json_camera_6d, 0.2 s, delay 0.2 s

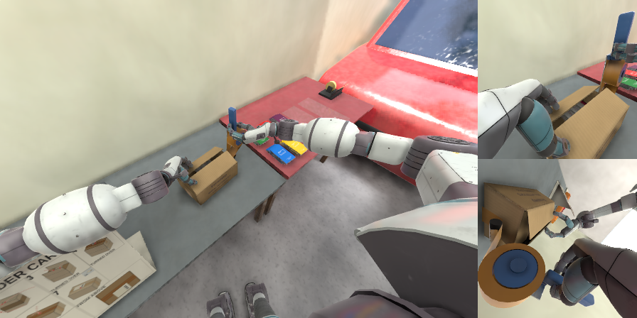R -24 -154 772, -77 -49 41, -63 61 -48, 16, tips 21 40 153, 31 76 154, 6 76 154. L -218 67 735, 35 37 86, 41 76 -50, 70, tips 22 -12 153, 30 -103 154, 6 -103 154. Base. Head -14 52. Camera 771, 0 -62 -78
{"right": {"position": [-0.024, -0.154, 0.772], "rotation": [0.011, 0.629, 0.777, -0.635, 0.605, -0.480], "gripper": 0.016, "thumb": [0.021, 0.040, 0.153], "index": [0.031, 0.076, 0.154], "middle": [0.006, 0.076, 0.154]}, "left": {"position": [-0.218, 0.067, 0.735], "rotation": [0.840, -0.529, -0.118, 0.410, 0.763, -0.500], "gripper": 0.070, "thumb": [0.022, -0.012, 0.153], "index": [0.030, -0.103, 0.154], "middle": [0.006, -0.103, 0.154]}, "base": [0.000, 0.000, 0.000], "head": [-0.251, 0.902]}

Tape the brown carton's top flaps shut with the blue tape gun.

{"right": {"position": [-0.033, -0.137, 0.781], "rotation": [-0.140, 0.737, 0.661, -0.612, 0.460, -0.643], "gripper": 0.001, "thumb": [0.019, 0.064, 0.144], "index": [0.030, 0.059, 0.148], "middle": [0.006, 0.067, 0.150]}, "left": {"position": [-0.218, 0.082, 0.754], "rotation": [0.839, -0.531, -0.117, 0.412, 0.761, -0.502], "gripper": 0.070, "thumb": [0.020, -0.013, 0.154], "index": [0.030, -0.103, 0.154], "middle": [0.006, -0.103, 0.154]}, "base": [0.000, 0.000, 0.000], "head": [-0.253, 0.902]}
